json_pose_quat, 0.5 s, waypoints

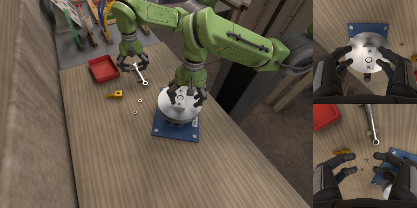R 454 -203 938, 1 1 -100, -94 34 0, 36, tips 18 -27 131, 18 26 131, -18 26 130, -18 -26 130. L 374 75 977, 0 1 -100, 78 -63 0, 62, tips 18 39 147, 18 -39 146, -18 -39 146, -18 39 146. Base. Camera 631 332 1416, -29 -52 -80, -88 48 0
{"right": {"position": [0.454, -0.203, 0.938], "rotation": [0.005, -0.574, 0.819, 0.000], "gripper": 0.036, "thumb": [0.018, -0.027, 0.131], "index": [0.018, 0.026, 0.131], "middle": [-0.018, 0.026, 0.130], "ring": [-0.018, -0.026, 0.130]}, "left": {"position": [0.374, 0.075, 0.977], "rotation": [0.004, -0.902, -0.431, -0.004], "gripper": 0.062, "thumb": [0.018, 0.039, 0.147], "index": [0.018, -0.039, 0.146], "middle": [-0.018, -0.039, 0.146], "ring": [-0.018, 0.039, 0.146]}, "base": [0.000, 0.000, 0.000]}

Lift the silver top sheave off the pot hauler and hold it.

{"right": {"position": [0.453, -0.219, 0.950], "rotation": [0.002, -0.400, 0.917, 0.001], "index": [0.018, 0.026, 0.130]}, "left": {"position": [0.358, 0.034, 0.977], "rotation": [0.000, -0.902, -0.431, 0.000], "index": [0.018, -0.039, 0.147], "middle": [-0.018, -0.039, 0.147], "ring": [-0.018, 0.039, 0.147]}}
